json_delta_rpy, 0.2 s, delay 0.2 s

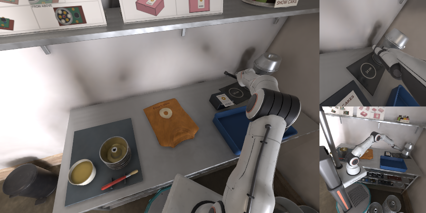R 930 0 968, 19 3 -98, 93 -32 17, 29, tips 79 147 107, 38 204 138, 6 191 166, -25 206 138, -57 173 122. Base. Head 26 50. Camera 12 190 1646, 58 28 -77, 44 -90 0

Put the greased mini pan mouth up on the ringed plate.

{"arm": {"position": {"x": -5.4, "y": 8.9, "z": 12.9}, "rotation": {"roll": 0.0, "pitch": 0.0, "yaw": 0.5}}}
